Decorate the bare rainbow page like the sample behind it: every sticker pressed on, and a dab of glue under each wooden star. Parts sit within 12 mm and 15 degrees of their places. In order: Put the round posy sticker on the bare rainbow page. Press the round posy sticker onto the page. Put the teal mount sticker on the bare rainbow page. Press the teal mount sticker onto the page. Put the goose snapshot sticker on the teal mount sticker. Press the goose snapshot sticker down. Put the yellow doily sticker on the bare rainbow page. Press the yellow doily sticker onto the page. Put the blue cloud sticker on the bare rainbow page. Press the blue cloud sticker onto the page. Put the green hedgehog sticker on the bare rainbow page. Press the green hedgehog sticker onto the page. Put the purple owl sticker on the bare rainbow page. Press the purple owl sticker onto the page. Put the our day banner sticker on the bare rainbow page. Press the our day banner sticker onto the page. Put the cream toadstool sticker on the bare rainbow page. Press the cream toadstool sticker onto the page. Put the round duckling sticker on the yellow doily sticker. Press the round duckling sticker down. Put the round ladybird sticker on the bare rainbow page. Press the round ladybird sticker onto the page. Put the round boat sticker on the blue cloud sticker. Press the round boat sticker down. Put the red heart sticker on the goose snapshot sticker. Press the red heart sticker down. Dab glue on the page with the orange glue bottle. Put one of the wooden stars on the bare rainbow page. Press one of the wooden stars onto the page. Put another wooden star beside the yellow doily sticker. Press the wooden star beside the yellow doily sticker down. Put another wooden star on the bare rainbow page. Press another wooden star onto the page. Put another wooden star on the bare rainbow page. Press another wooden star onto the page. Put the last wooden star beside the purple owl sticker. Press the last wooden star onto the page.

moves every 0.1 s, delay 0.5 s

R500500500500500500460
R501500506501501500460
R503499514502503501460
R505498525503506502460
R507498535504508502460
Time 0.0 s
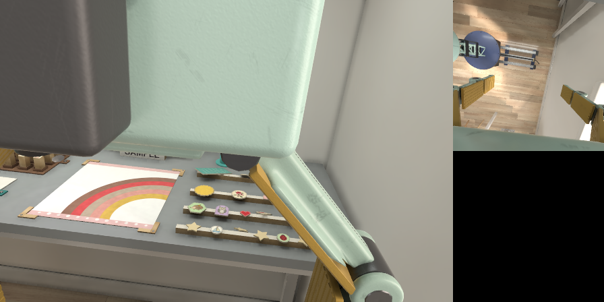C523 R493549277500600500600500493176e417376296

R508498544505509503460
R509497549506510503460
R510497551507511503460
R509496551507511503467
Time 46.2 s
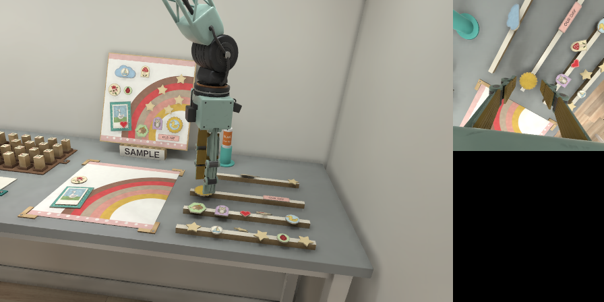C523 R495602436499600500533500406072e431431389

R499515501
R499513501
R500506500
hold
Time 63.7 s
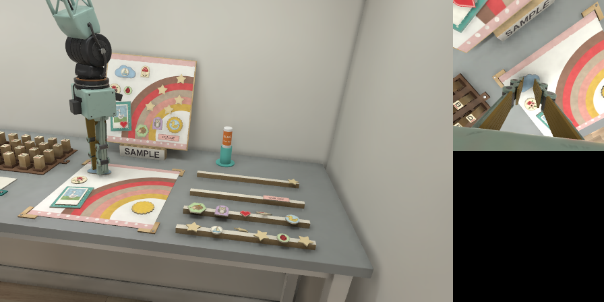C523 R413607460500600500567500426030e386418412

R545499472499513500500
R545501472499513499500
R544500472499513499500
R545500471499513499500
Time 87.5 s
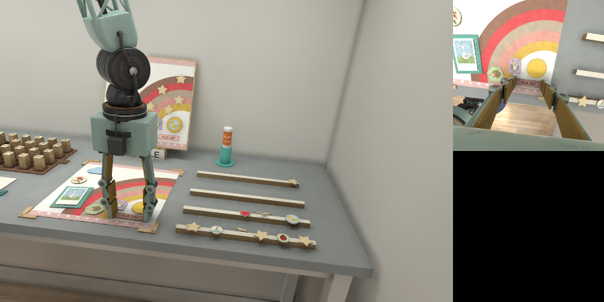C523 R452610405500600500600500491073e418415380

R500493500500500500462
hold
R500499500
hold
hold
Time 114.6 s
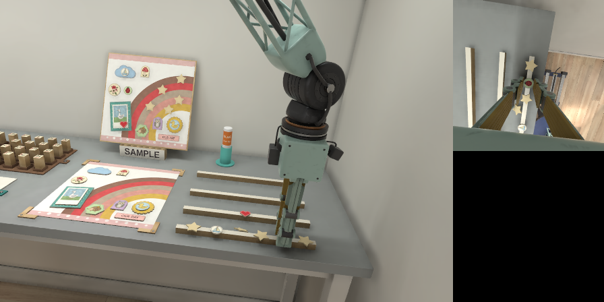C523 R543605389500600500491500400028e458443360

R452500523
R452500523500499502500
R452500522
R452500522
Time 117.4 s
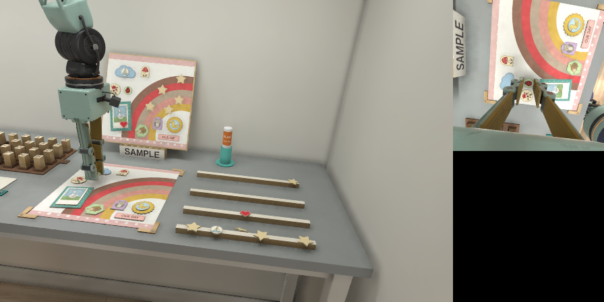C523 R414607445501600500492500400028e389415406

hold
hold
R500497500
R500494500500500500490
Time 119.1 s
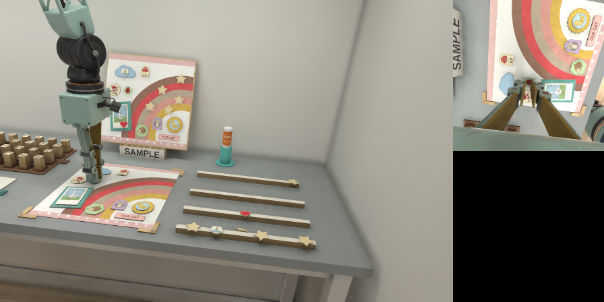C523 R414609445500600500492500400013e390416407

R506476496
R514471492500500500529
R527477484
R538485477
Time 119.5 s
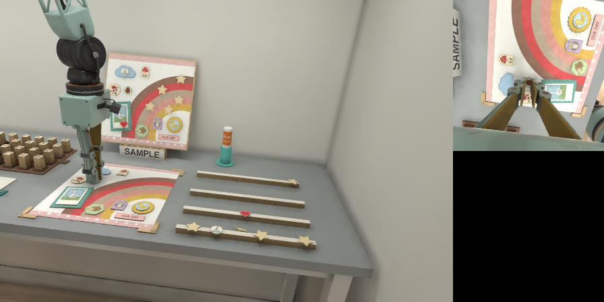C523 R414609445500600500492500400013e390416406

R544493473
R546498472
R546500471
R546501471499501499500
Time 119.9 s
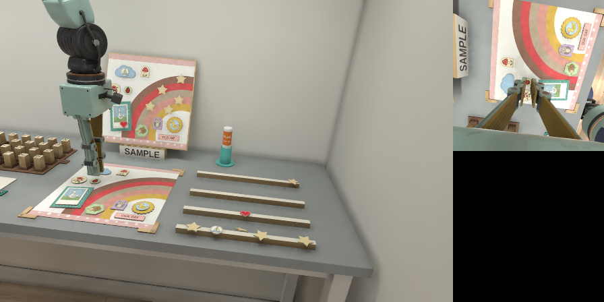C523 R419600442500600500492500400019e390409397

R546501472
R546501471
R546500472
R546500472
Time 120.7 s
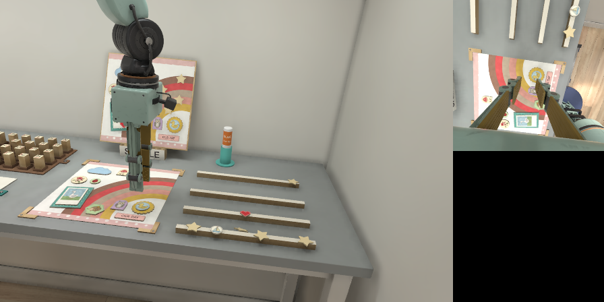C523 R459597419498600501491501400042e414412379

R546500472
R545502473
R537506477
R528510483
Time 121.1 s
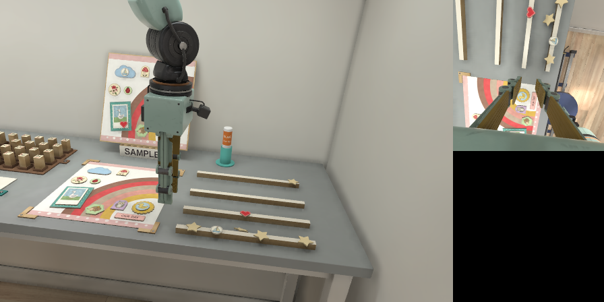C523 R479597407498600501491501400042e425415371

R516513492
R508512498
R502508500
hold
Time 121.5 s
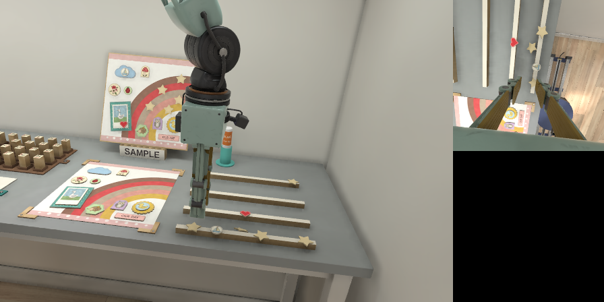C523 R499597396498600501491501400042e435421363

hold
hold
R500508500
R500515500
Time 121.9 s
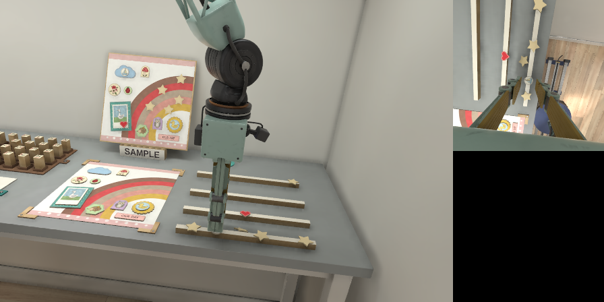C523 R505602393499600500491500400042e440425363

R500514501
R499506500
R500502500
hold
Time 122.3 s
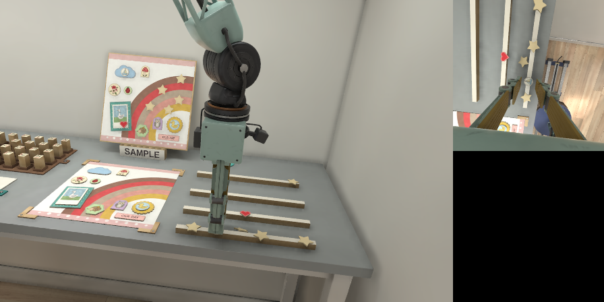C523 R505603393500600500491500400042e440425364

hold
R499500500500500500481
hold
R500500500
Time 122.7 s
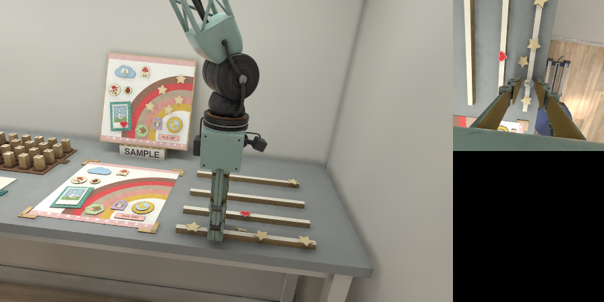C523 R505607393500600500491500400042e442427365

hold
hold
hold
hold
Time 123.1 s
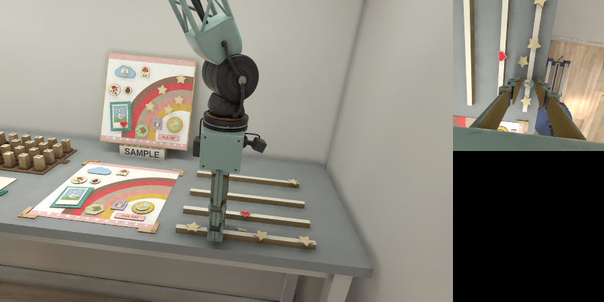C523 R505608393500600500491500400041e442427365

R500500500500500500495
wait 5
R500491500
R499482501
R491478507
R482482515
R470487523
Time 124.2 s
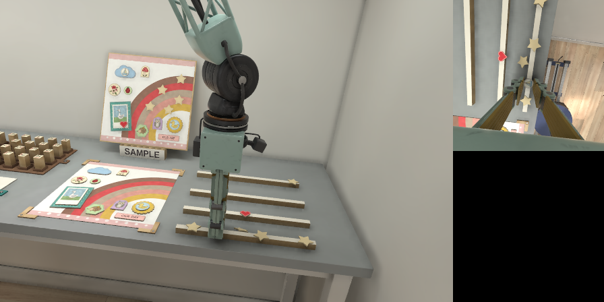C523 R505608393500600500491500400027e442427365

R462494529
R459498532
R459500532
R459500532
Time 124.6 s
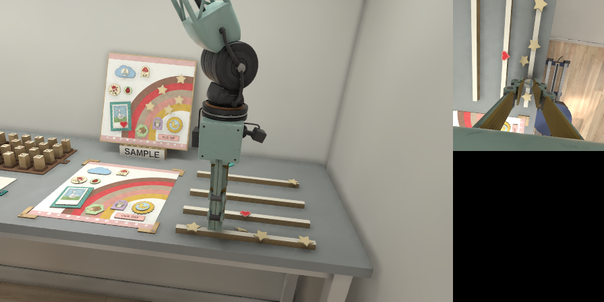C523 R502600395500600501491501400027e435421365

R459500532
R459500532
R459500532
R459500532
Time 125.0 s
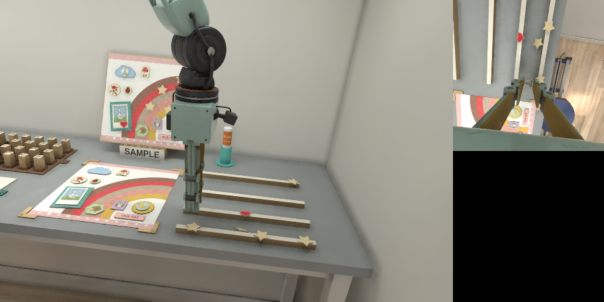C523 R486598407502600499491499400027e424417373

R459500532
R459500532
R459501532
R459501532
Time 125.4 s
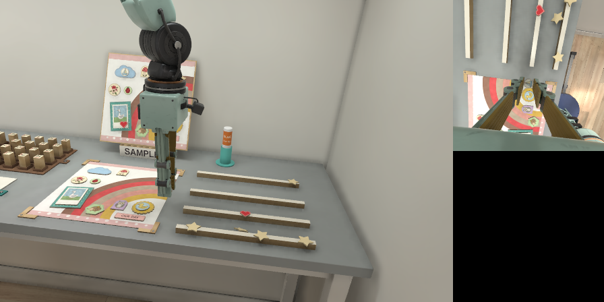C523 R467598420502600499491499400027e414414382

R459501533
R459500532
R459500532
R459502532
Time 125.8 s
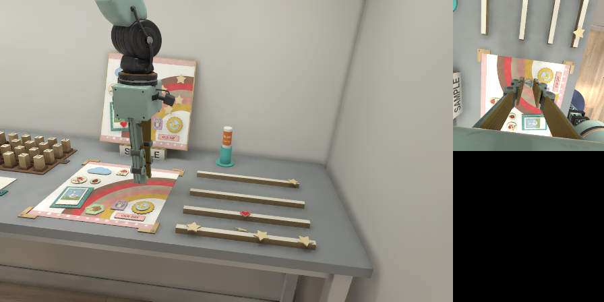C523 R449598434502600499491499400027e403412391

R461506532
R468514526
R477521519
R488522510
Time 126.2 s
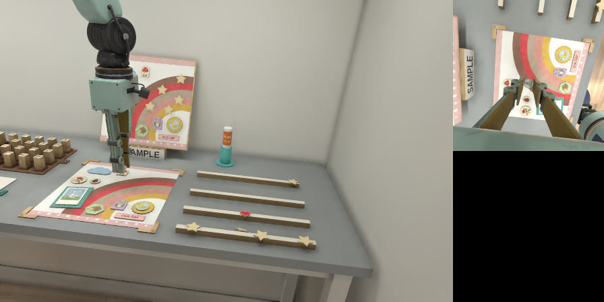C523 R430598447502600499490499400027e392412400

R496517504
R500512501
R500507500501501500510
R500503500500501500508
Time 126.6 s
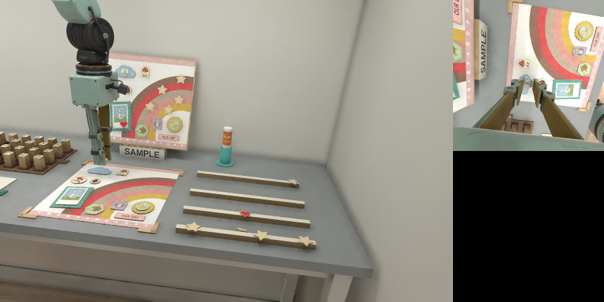C523 R414602459501600499491499400027e384416410

R500501500500500500500
hold
hold
hold
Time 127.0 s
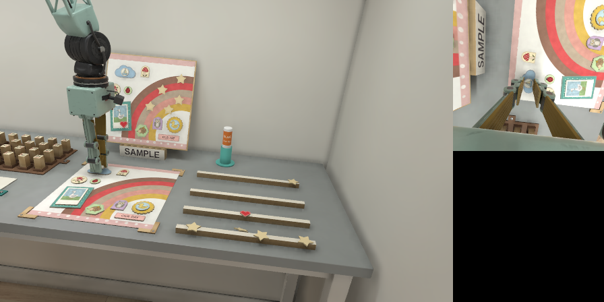C523 R412609461500600500490500400027e386419413

hold
hold
R500497500
R500494500500500500478
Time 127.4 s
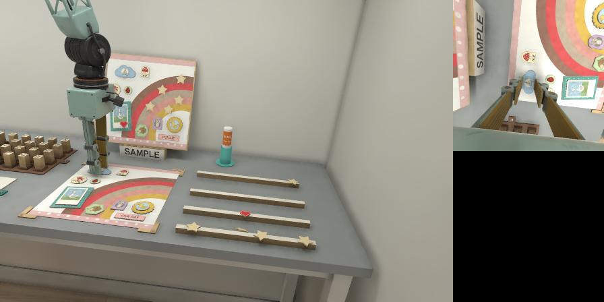C523 R412609461500600500490500400035e386419413

R500495500
hold
hold
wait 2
R500501500
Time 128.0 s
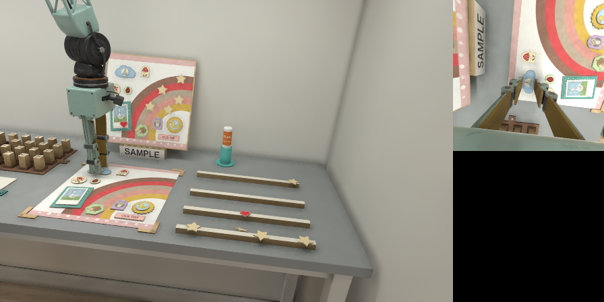C523 R412607461500600500490500400035e386418412

R500506500
R500511500
R500509500
hold
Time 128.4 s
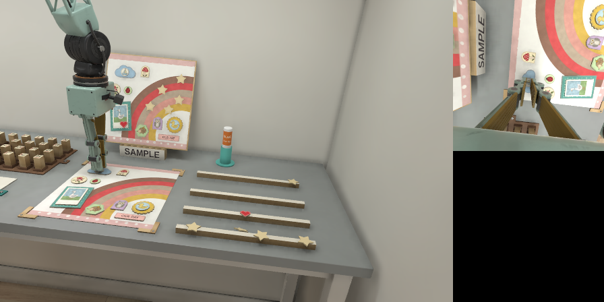C523 R412607461500600500490500400013e386418412

hold
R500498500
R501487499
R507476496
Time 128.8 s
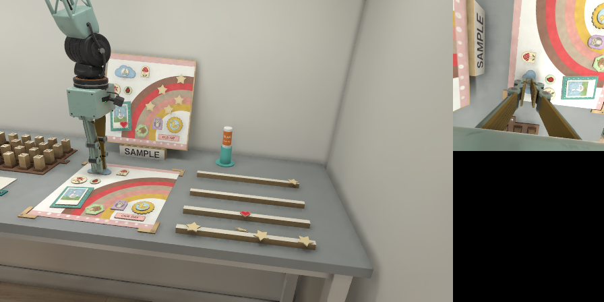C523 R412609461500600500490500400013e386419413

R517471492500500500525
R531479485
R543488479
R549495476
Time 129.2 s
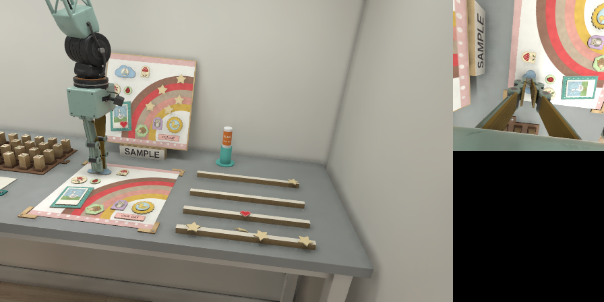C523 R412607461500600500490500400013e385418412

R550499475
R550500475
R551501475
R551500475
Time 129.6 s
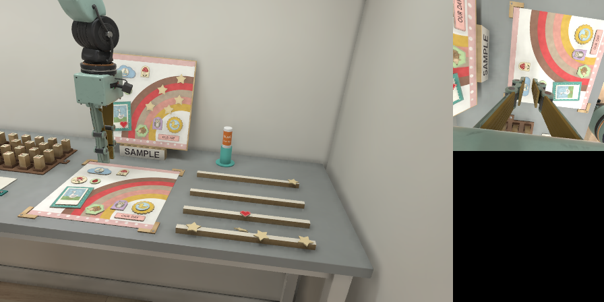C523 R425597455500600500490500400036e390413402

R550501475
R550500475
R550500475
R550500475
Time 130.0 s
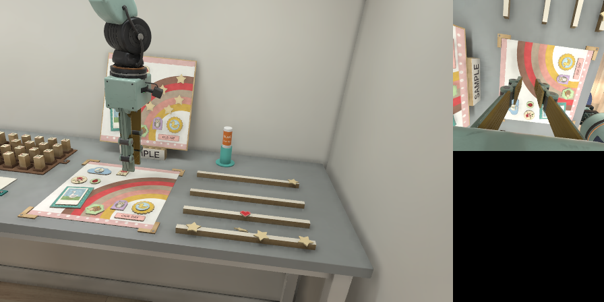C523 R447597445499600501490501400038e404415395

R550501475
R551501476
R551501476
R550500475
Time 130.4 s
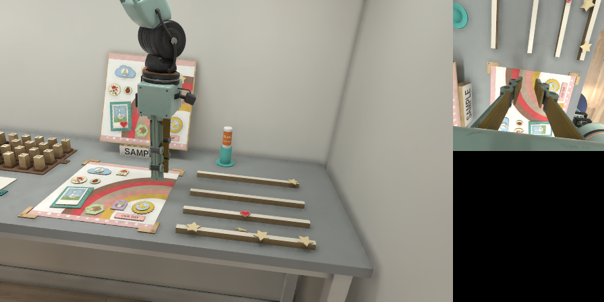C523 R469597435498600501490500400038e416418387

R550501475
R551501475
R549502476
R540506480500499498500
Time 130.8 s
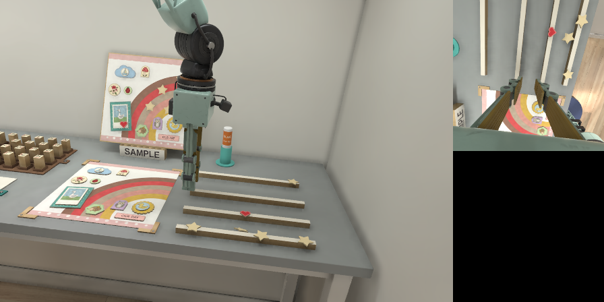C523 R492597425498600501490500400038e429423381

R530510486
R518513493
R508513498
R502508501
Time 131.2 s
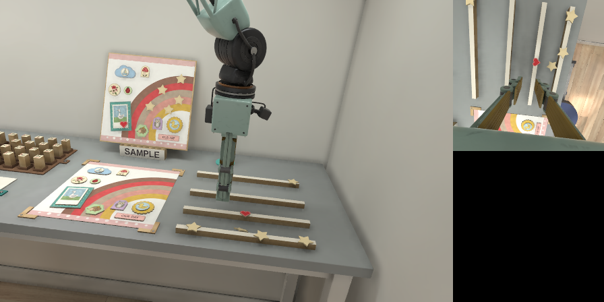C523 R514597414498600500490500400038e440430374

hold
hold
hold
R500508501
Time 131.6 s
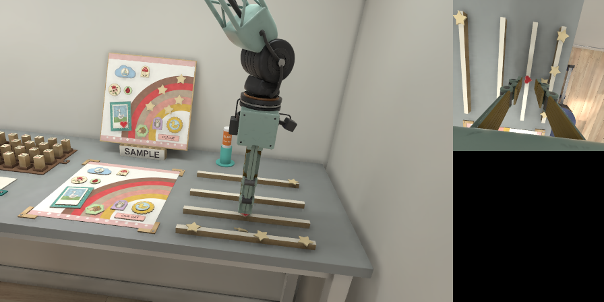C523 R523602410499600501491501400038e447436372

R501515501
R501514501
R500507501
hold
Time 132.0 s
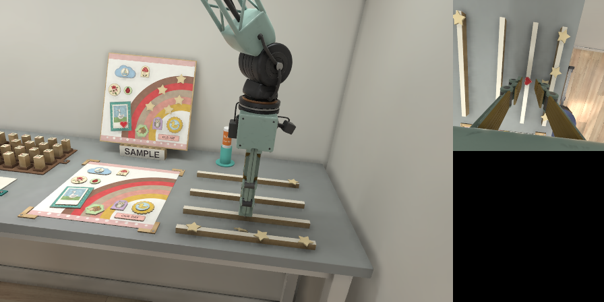C523 R523603411500600500491500400038e447436372

hold
hold
R500500500500500500481
hold
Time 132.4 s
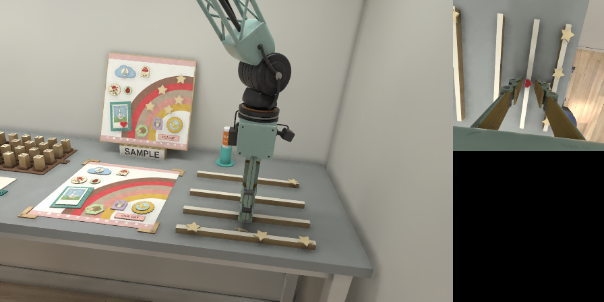C523 R523607411500600500491500400038e449439374

hold
hold
hold
hold
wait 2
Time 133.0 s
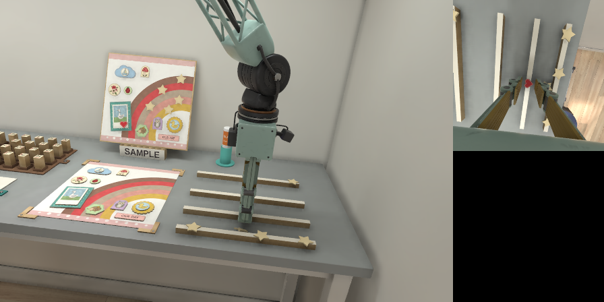C523 R523608411500600500491500400038e449439374

hold
R500500500500500500495
hold
hold
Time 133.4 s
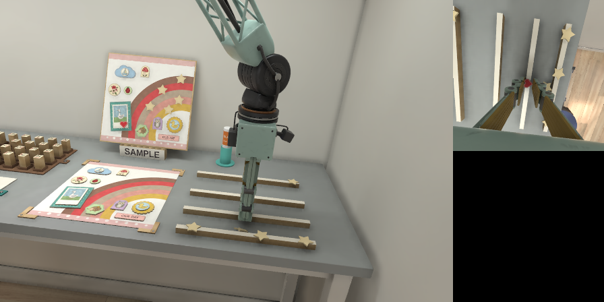C523 R523608411500600500491500400023e449439374

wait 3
R500491500
R498482500
R487479500500499500500
R474483502
R459489503499499500500
R449495503499498501500
R445499503
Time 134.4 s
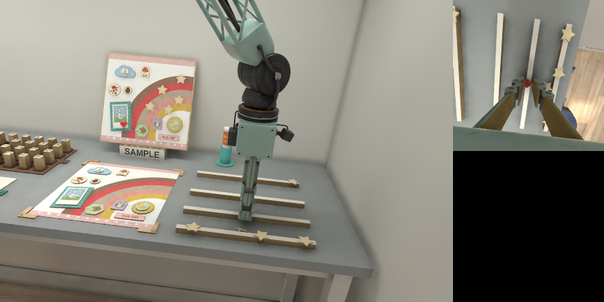C523 R523605411500600500491500400023e447437373

R445499503500498502500
R446500504500498502500
R446500503499498503500
R445500503499498503500
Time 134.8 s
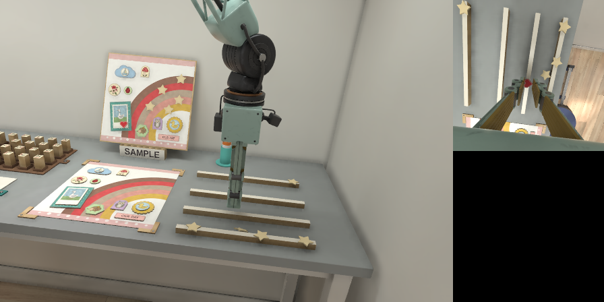C523 R509599412502600500493501400023e436426373

R445500504
R445500504500498502500
R446500504
R446501503500498502500
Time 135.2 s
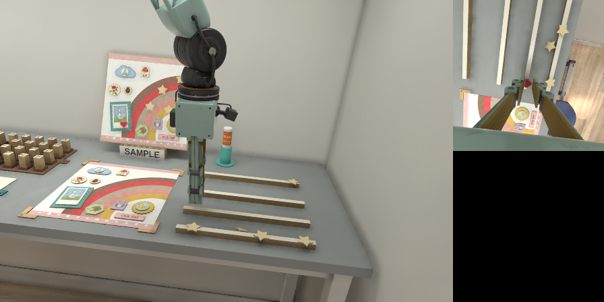C523 R485599412502600501495501400023e424417375

R446501503
R445500504500498503500
R445500504
R446502503500498503500
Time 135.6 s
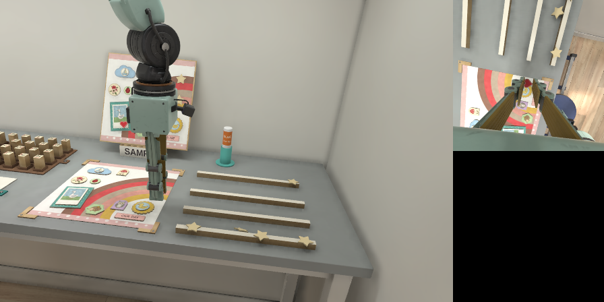C523 R461598413502600500498500400023e412410378

R448504504500498502500
R455510503
R465517502500499502500
R480519501
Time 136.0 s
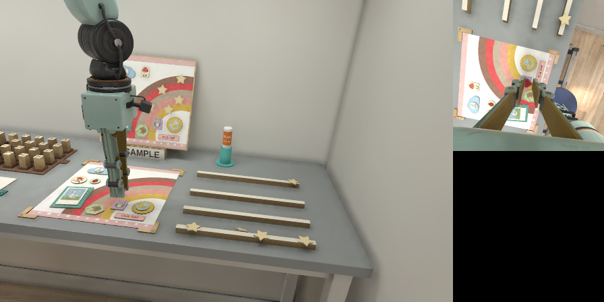C523 R437598414502600500501500400023e400405382

R492517501500499502500
R498512500
R500507500500500501510
R500502500500500500508
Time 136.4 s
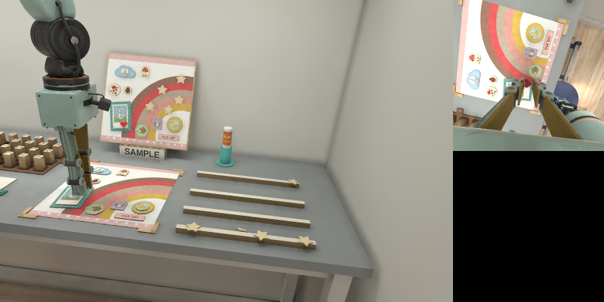C523 R416602415502600500503500400023e391405388

R500501501500500500500
hold
hold
hold
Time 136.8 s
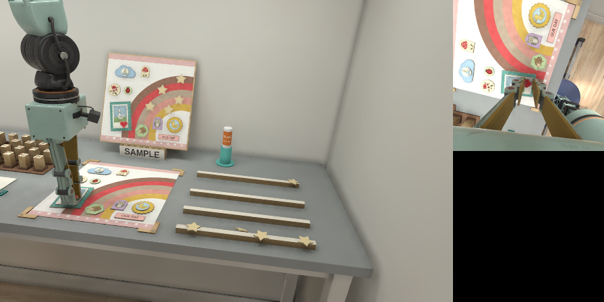C523 R412608415500600500504500400023e394409393

hold
hold
R500497500
R500495500500500500481
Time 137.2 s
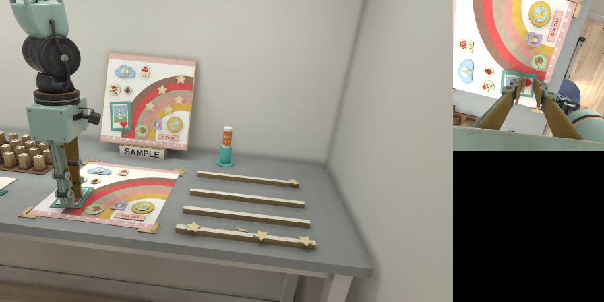C523 R412608415500600500504500400032e394409393

R500496500
hold
hold
hold
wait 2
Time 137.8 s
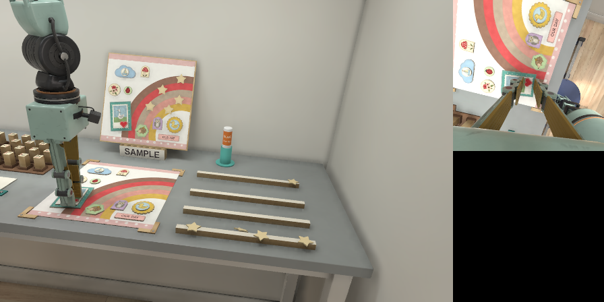C523 R412607415500600500504500400032e394408392

R500506500
R500511500
R501509500
hold
hold
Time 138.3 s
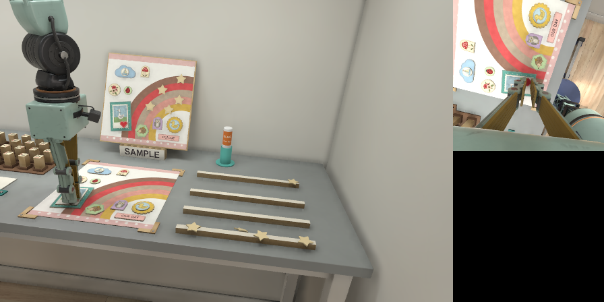C523 R412607415500600500504500400013e394408392

R500497500
R501487500
R504475502
R510468506500501500537
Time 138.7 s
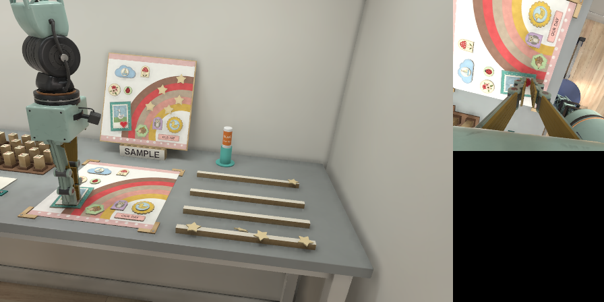C523 R412608415500600500504500400013e395409393

R522468513
R533470520500501500500
R540476525500502500500
R542481526500502500500
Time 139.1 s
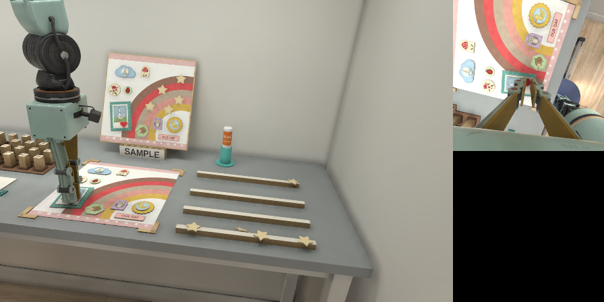C523 R412604415500600500504500400013e391405388

R545486527
R545488527500501499500
R545489528500502499500
R545489527
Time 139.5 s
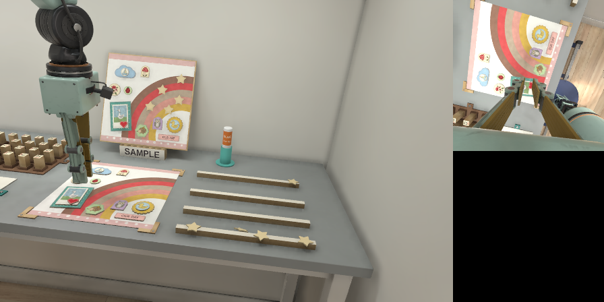C523 R423591422500600500502500400037e389401381

R546489527501501498500
R545489527502502498500
R545489528
R545489527501501498500
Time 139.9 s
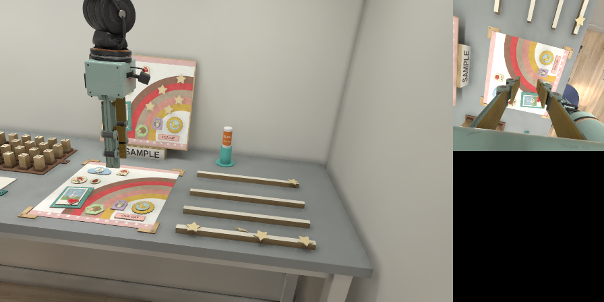C523 R441584434499600499500499400050e396405384

R545489528501501498500
R544489528501502498500
R543490530
R542492532501501498500
